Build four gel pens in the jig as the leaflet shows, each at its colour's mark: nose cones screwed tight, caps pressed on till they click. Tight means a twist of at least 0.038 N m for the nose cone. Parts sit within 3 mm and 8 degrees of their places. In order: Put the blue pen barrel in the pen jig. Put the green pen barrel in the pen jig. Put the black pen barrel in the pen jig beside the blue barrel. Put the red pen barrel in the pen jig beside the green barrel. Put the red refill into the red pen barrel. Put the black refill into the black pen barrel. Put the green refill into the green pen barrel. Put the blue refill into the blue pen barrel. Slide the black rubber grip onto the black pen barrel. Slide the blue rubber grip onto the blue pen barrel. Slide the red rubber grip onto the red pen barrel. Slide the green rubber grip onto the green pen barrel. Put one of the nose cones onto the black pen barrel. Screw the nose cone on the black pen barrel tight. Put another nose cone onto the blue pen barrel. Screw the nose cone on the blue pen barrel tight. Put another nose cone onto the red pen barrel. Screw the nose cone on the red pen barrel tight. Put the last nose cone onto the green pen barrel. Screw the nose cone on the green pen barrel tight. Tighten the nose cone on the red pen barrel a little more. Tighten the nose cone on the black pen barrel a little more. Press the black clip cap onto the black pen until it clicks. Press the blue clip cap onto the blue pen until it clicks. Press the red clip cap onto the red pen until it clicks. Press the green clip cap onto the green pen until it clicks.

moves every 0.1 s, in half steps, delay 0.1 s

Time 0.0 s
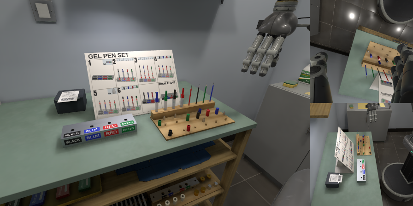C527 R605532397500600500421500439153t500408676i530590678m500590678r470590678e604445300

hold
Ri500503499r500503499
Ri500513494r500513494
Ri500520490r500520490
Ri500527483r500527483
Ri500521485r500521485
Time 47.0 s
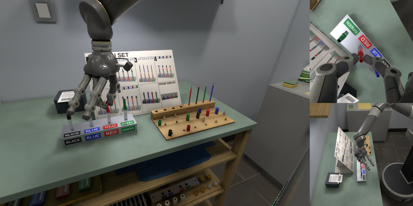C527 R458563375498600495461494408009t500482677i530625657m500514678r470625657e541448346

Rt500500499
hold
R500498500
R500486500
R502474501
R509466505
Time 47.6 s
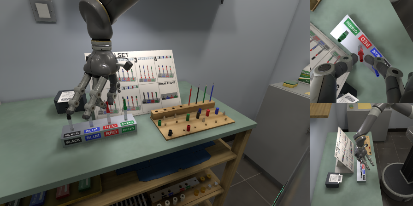C527 R458562375497600495461494408014t500480676i530625657m500517678r470625657e541448345

R522462510
R547464522
R573472533498502499500e556482494
R588478539e565486495
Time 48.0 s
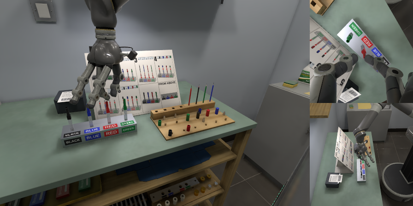C527 R463554377497600495461495408014t500480676i530625657m500517678r470625657e546442343

R593482542500502500500e564484492
R593484542500504500500e560486490
R595486543e559490489
R595488543e554492489
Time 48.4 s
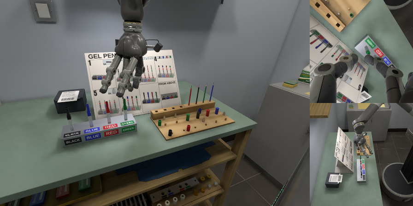C527 R480550385497600495460494409014t500480676i530625657m500517678r470625657e560439342

R595490543501504498500e550494489
R595492543
R595494543498504499500
R595496543
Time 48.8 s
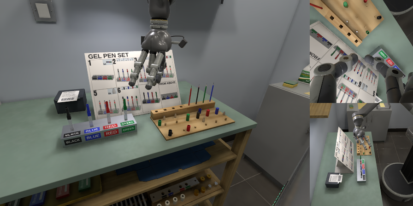C527 R504548396497600495458495410014t500480676i530625657m500517678r470625657e572438339

R594500545500502500500
R595502543501502498500e542512494
R593506542501504498500
R587514541
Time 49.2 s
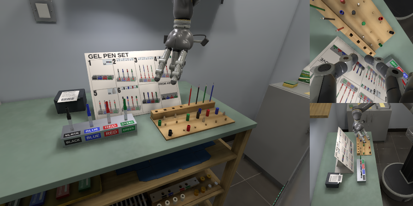C527 R525547406497600495456494410014t500480676i530625657m500517678r470625657e582439337

R575522534
R550524521
R524522511
R507512504
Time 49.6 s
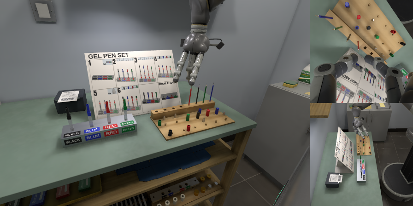C527 R541551414497600494455494411014t500480676i530625657m500517678r470625657e587444338

R500504500
hold
hold
R500508500
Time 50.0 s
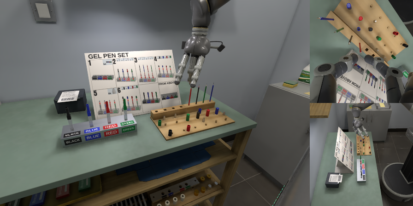C527 R542553414498600495455494411014t500480676i530625657m500517678r470625657e587444338

R499518497
R499526497
R499530497
R500528500e506520506
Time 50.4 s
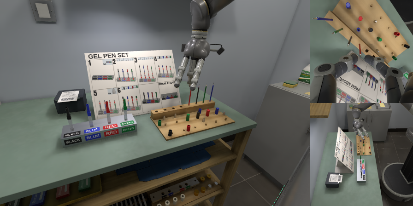C527 R542557414498600495455494411014t500480676i530625657m500517678r470625657e587446339

R500524500
R500520500
R500514500
R500508500
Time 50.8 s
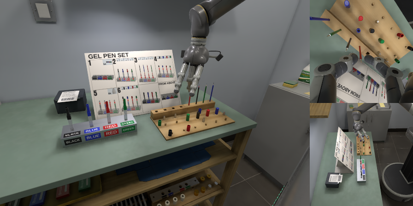C527 R542562414498600495455494411014t500480676i530625657m500517678r470625657e588450340

hold
hold
hold
Rt500507500m500489497
hold
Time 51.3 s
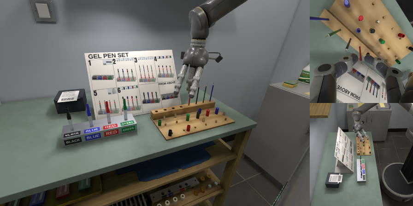C527 R542563414498600495455494411014t500480676i530625657m500517678r470625657e588450341

Rm500491498
Rt500504500m500494499
Rt500507499m500491497
Rt500509499m500488496
Rt500511498m500485494
Rt500511496m500484492
Rt500512494
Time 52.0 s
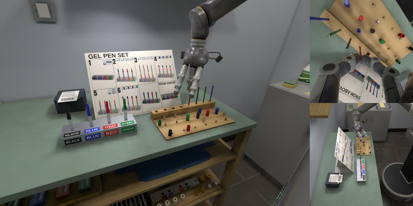C527 R542563414498600495455494411000t500486678i530625657m500510677r470625657e588450341

hold
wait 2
R500488500
R500474500
R498460499
